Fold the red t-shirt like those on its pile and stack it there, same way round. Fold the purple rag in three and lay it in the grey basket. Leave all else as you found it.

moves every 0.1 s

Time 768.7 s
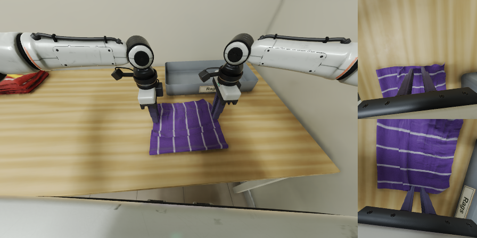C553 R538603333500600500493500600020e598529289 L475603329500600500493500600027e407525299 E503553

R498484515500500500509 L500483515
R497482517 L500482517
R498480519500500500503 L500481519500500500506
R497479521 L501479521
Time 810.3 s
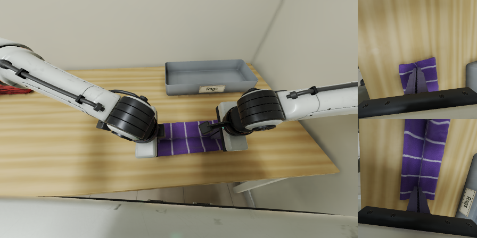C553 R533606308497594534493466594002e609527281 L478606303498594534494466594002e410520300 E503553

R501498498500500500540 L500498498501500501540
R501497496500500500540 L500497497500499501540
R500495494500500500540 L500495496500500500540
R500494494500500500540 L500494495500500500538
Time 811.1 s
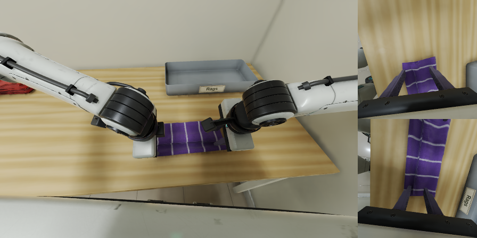C553 R534601305498596529493471596042e609524280 L478601301498596528493472596080e408518299 E503553

R500491496491500499500 L500491497491500499500
R501492496490500499500 L501491496491500499500
R501493495490500499500 L501492495490500499500
R502494494489500500500 L501494495489500499500
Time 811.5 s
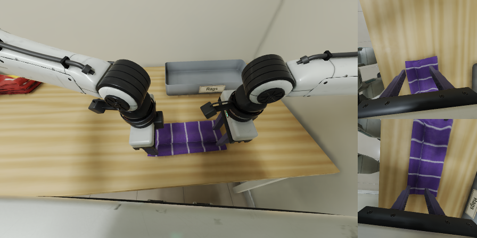C553 R534597303499599514493486599059e608523281 L478597299499599514493486599080e405517297 E503553

R502495493489500500500e499496500 L500496493489500499500
R502496493490500499500 L500496492490500499500
R501498495493500499500 L500498495494500500500
L500500499
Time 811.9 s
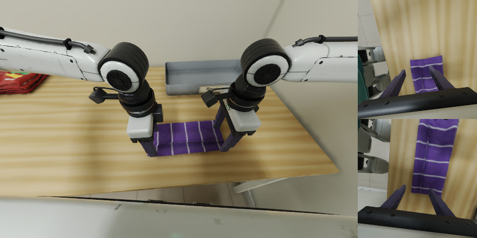C553 R535595300500600501493499600079e608521281 L478595296500600501493499600080e404519296 E503553

hold
hold
R500500504500508500494 L500500503500492500493
R500500508500515500487 L499500507500484500486e500496499
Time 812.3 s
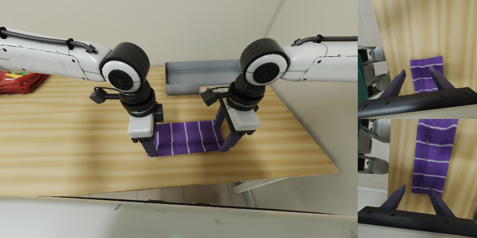C553 R535595300500600500494500600079e607522281 L478596296500600500492500600080e404519297 E503553

R500501509500518500500 L499501508500481500500e500496499
R499501509500518500481 L499501507500481500480e499497499
R499501508500517500500 L500501507500481500500
R500501508501517500493 L500501507500481500493
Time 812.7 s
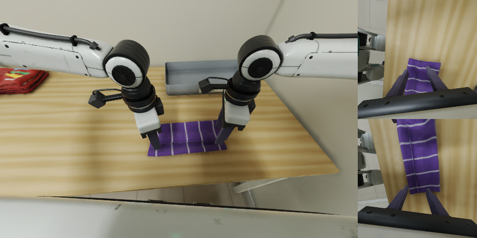C553 R535596305500600499524501597060e606521282 L478596300500600500460500592060e404517296 E503553

R500501507501518499500 L500501506500481500500
R499501506500518500493 L500501506500481500493
R499502506500517500500 L500501506500482500500
R500502506500517500494 L500502505500482500494
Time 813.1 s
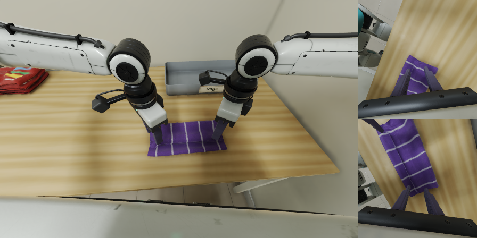C553 R535596307500600500549500587046e605522283 L478596303500600500436500576046e404518296 E503553

R500501505500518500500e498498501 L499502504500481500500
R500502503500518500495e499496500 L499502503500481500495
R499502503500516500500 L501502503500483500500
R498502503500515500496 L502502503500484500496
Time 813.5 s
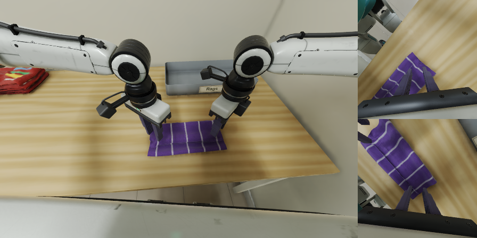C553 R534597309500600500571500571035e604521284 L478597304500600500417500556035e404518297 E503553

R497503502500515500500 L503503502500484500500
R496505501500515500496 L504504502500484500496e505497502
R495505501500515500500 L506505502500484500500
R495505502500515500495 L507505502500484500495
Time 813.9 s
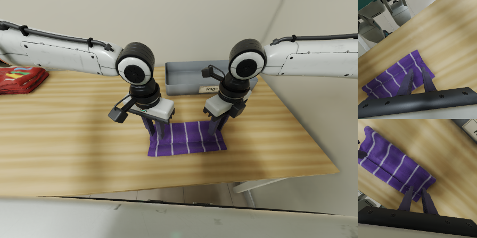C553 R533599310500600500585500552027e603521285 L480599305500600500406500533027e407517298 E503553

R494506502500515500500 L506506502500484500500
R494507501500515500496 L506507502500484500496
R495507500500515500500 L506507502500484500500
R496507501500515500496 L505507501500484500496
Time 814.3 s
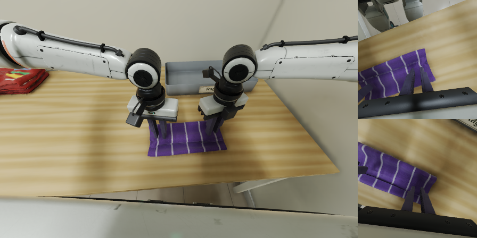C553 R530602310500600499595500531018e600523287 L482602306499600499400500509018e410518299 E503553

R497507501500515500500 L504507501501484500500
R498507500500514500500e498499501 L502508501501485499500
R499508498501509500500 L501508498500490499500e501501500
R500508496 L500508495
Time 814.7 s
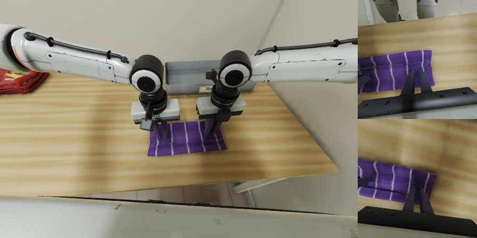C553 R529605310500600500599500512014e599523287 L484605306500600500401500488014e411519300 E503553

R501507493 L501506493
R501505490 L501505491
R500503489 L501503490
R501502489 L501502489
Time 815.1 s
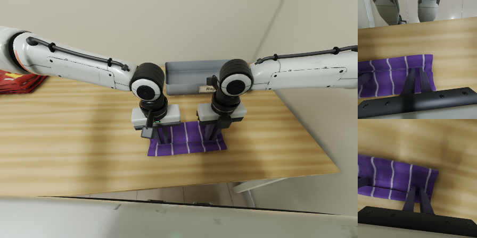C553 R530607307500600500599500512014e600524287 L484607302500600500401500487014e411520300 E503553

R501502490 L501502490
R501502492499500500513 L500503492500500500513
R500501496 L500502496
L500500498
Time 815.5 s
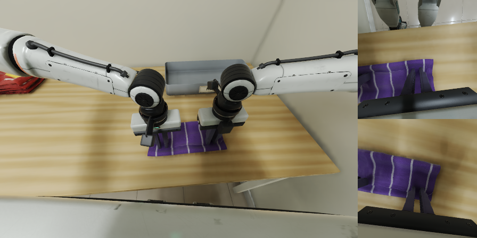C553 R530608303500600500599500512014e601524286 L484608299500600500401500487014e412520300 E503553

hold
R500500500 L500500500
hold
R500500500500500500514 L500500500500500500514
